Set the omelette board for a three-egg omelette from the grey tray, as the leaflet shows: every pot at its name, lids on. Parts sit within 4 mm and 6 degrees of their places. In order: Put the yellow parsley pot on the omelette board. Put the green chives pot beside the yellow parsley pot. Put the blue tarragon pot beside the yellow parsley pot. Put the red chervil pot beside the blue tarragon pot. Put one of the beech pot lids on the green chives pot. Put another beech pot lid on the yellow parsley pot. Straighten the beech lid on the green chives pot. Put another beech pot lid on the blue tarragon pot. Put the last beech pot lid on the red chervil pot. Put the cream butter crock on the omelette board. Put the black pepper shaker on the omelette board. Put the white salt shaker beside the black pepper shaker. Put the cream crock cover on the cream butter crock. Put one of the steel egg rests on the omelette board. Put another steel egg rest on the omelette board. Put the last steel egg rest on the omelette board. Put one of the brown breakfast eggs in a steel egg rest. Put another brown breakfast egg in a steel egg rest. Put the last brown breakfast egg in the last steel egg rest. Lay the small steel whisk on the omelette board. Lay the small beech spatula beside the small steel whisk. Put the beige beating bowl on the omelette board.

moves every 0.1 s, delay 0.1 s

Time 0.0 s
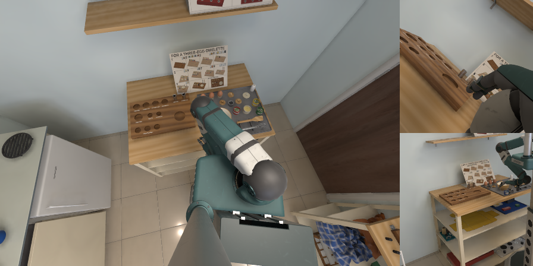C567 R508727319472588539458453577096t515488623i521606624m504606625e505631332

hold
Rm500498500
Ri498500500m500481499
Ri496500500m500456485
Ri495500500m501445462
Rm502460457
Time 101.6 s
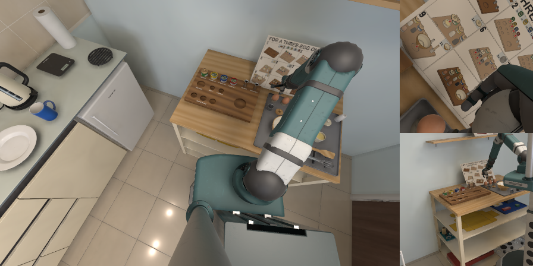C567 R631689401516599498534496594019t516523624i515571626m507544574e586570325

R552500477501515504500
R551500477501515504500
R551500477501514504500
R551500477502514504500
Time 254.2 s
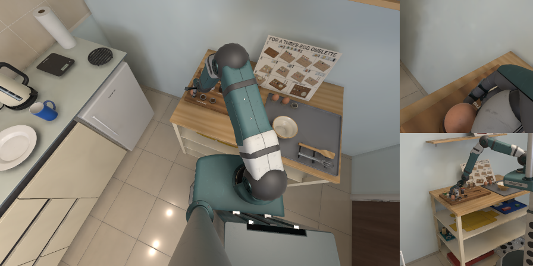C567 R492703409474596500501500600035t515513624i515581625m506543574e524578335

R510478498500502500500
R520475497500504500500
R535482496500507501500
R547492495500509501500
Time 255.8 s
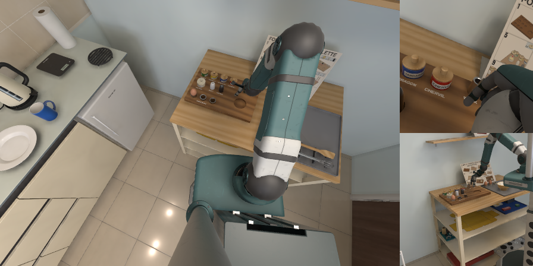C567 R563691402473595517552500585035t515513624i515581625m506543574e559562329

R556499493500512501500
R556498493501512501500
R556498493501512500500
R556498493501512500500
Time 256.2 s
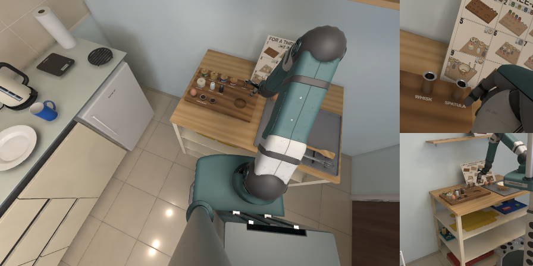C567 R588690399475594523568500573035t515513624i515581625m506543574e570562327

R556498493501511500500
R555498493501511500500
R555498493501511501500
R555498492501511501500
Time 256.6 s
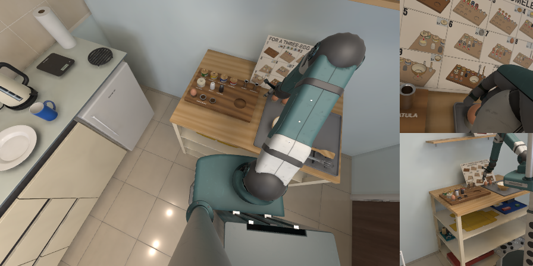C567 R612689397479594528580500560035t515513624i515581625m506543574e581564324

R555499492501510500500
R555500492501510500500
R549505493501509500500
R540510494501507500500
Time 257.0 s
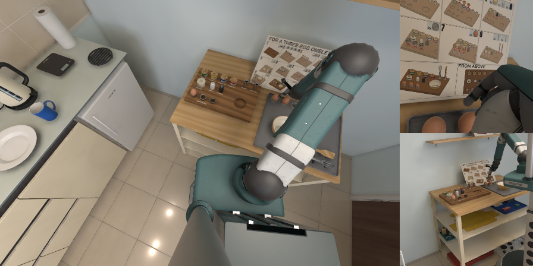C567 R634689395482593532588500548035t515513624i515581625m506543574e590568321

R526513496500504500500
R513512497500502500500
R505507498
hold
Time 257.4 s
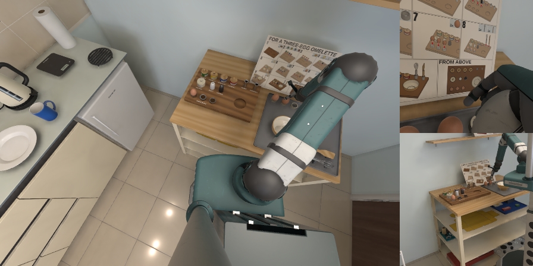C567 R643694393484593533590501543035t515513624i515581625m506543574e596574321

hold
hold
R501505501
R502511503
R504517505
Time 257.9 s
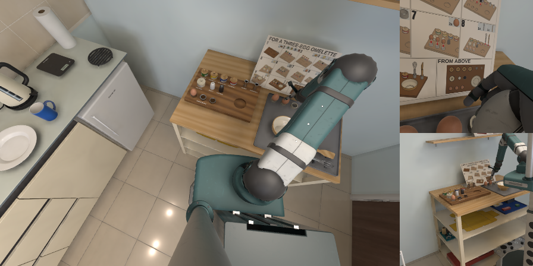C567 R644695394484593534590500543035t515513624i515581625m506543574e597575321

R505522506
R504522504
R502519502
R501514500
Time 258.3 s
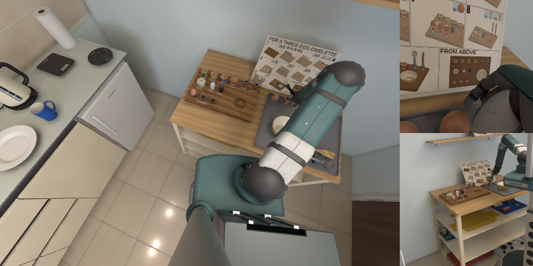C567 R645703396484593533590501543035t515513624i515581625m506543574e599583324

R500510500
hold
hold
R500500499
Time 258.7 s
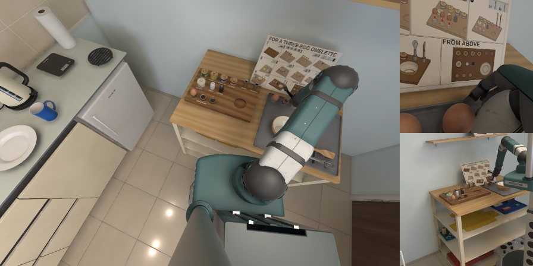C567 R646708396484593534590500543035t515513624i515581625m506543574e599587325

hold
Rt500505500i500495500
hold
Ri500495500
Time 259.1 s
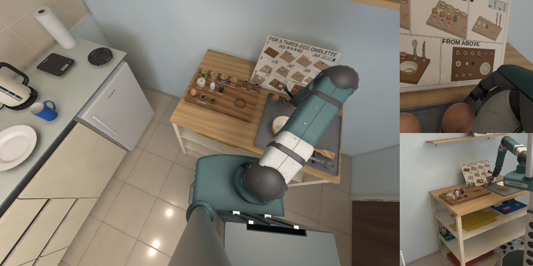C567 R646708396484593534590500543034t515513624i515581625m506543574e599587325

Rt500504500i500495500
Rt500504500i500494500
Rt500499500i500495500
Ri500494500
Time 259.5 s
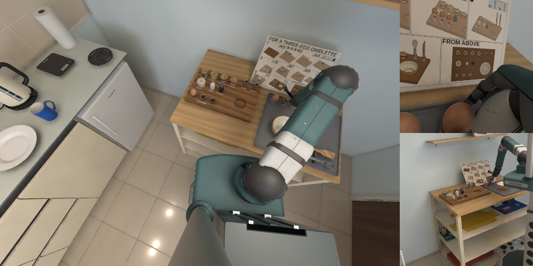C567 R646708396484593534590500543025t515518625i515573626m506543574e599587325

Ri500494500
Rt500503500i500498500
Rt501507499i501495498m500500499
Rt501511498i501491497m500500497
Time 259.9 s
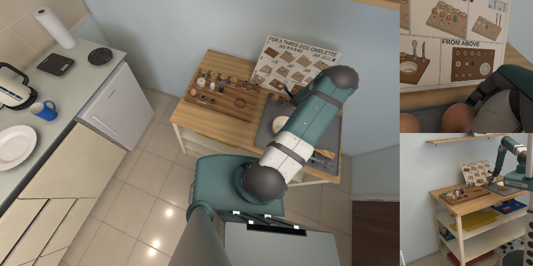C567 R646708396484593534590500543025t515516625i515570626m506543574e599587325

Rt501511498i501489497
Rt500511498m500500497
Rm500500497
Rm500500497
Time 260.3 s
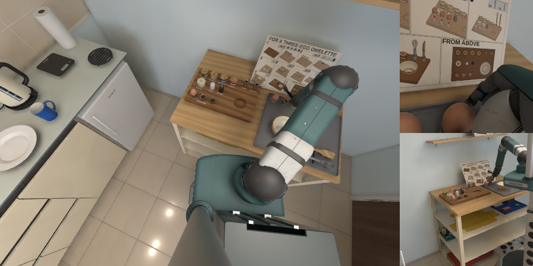C567 R646708396484593534590500543023t515519624i515569625m506543570e599587325

Rm501500497
hold
R500499500m500500497
R500493500
R499485500
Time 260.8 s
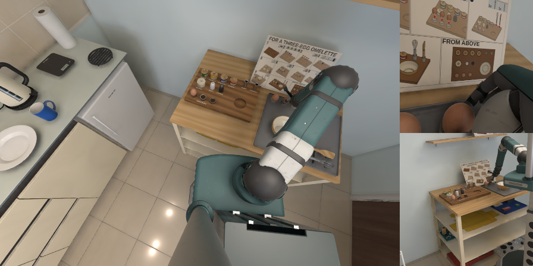C567 R646708396484593534590500543023t515519624i515569625m507543566e599587325

R494475500500499500500m500501498
R486469501500498500500
R472470502500496500500
R459474503500494500500
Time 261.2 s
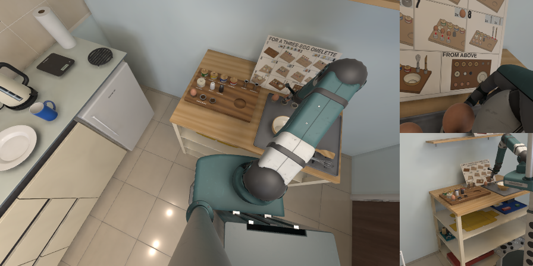C567 R643698396484593534590500544023t515519624i515569625m506544564e597578323

R452478504499493500500
R450480504499492500500
R448484504500491500500
R446488505500491500500
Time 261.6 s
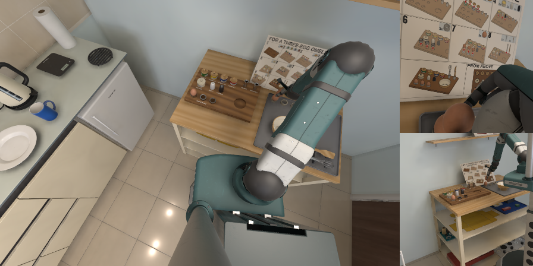C567 R624688396481593531585500553023t515519624i515569625m506544563e587566322

R446492505500491501500
R446495505500491501500
R445499504500490501500
R445501504500490500500
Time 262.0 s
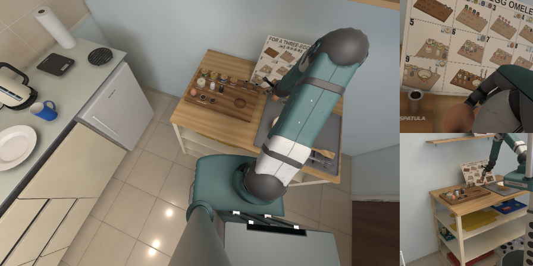C567 R602685398477593529577500563023t515519624i515569625m506544563e577560323

R444503504500489500500
R445504505500489500500
R445506505500489501500
R445507504500490501500
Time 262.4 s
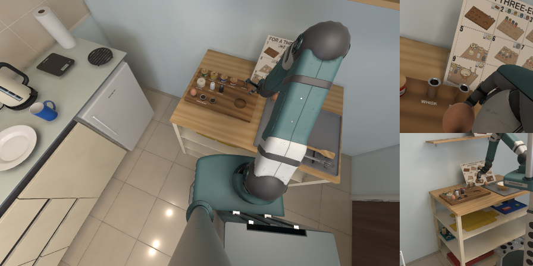C567 R579686399473593525566499575023t515519624i515569625m506544563e567559325

R445508504500489501500
R445508504500489500500
R446509504500489500500
R446509503500489501500
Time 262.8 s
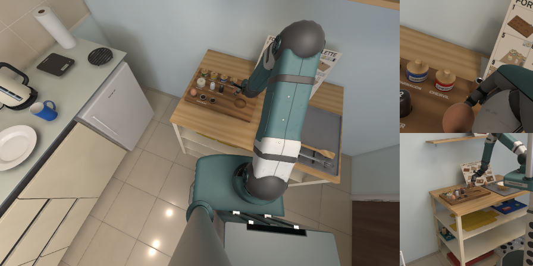C567 R559689400469593521555500583023t515519624i515569625m506544563e557561329

R445509503500489501500
R445509503500489501500
R446509504500489501500
R447509503500490500500
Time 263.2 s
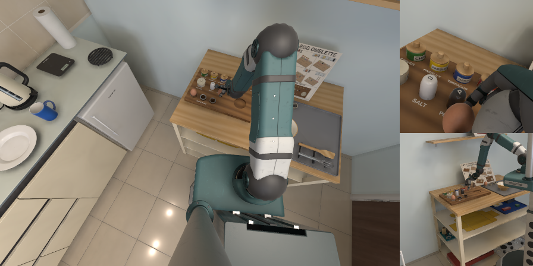C567 R537693401466593515541500591023t515519624i515569625m506544563e545564332

R452508503500491501500
R459507502500492501500
R470505501500494500500
R480503500500496500500
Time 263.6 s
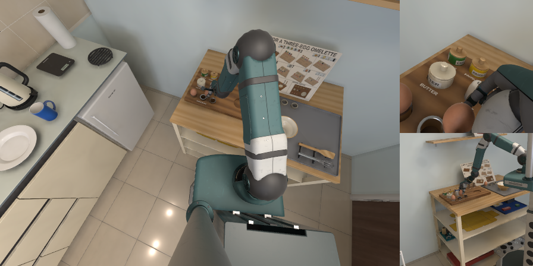C567 R514697402464593510527500596023t515519624i515569625m506544563e535569333

R490501500
R496499500
hold
hold
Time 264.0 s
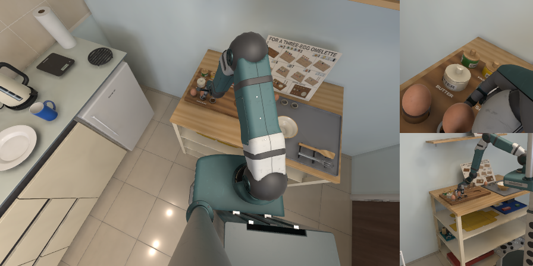C567 R509698402464593508523500597023t515519624i515569625m506544563e533570333

R500500500
R500502500
R499505500499501501500
R499506500498501501500
R500506500
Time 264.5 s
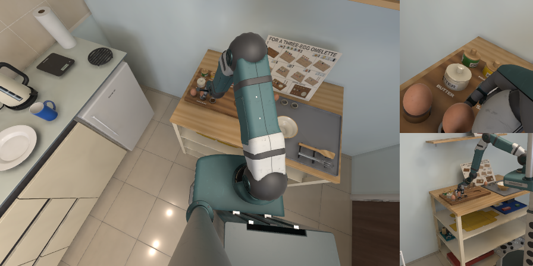C567 R509698402464593508524501597023t515519624i515569625m506544563e532571334

R500505500
R500505500
R500505500
R500505500
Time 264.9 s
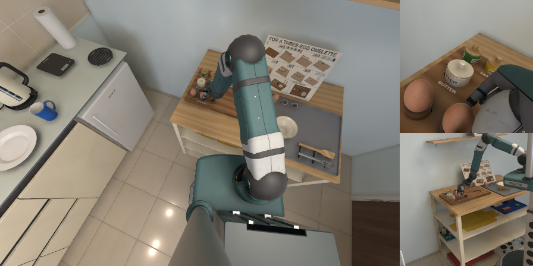C567 R508701402463593507524502597023t515519624i515569625m506544563e532573335

R500504500
hold
hold
Rt501510499i501491499m500501499
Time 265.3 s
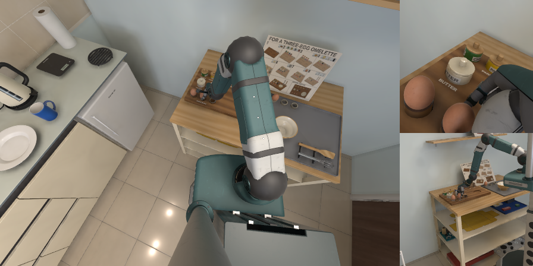C567 R508703402463593507524502597023t515519624i515569625m506544563e532574335

Rt501504500i501496500
Rt500499500i500501500m500499500
Rt500497500i500502500m500499501
Rt500495500i500504500
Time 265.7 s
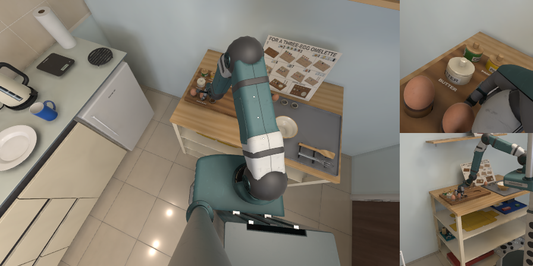C567 R508703402463593507524502597024t515518624i515570626m506545563e532574335

Rt500492500i500510500m500500504
Rt500496500m500500506
Rm500500506
Rm500500506
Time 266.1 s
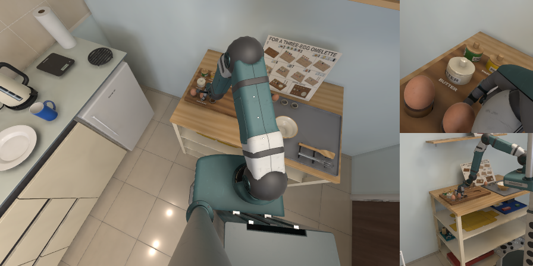C567 R508703402463593507524502597035t515511624i515579626m506544567e532574335

Rm500500505
hold
hold
R501493500
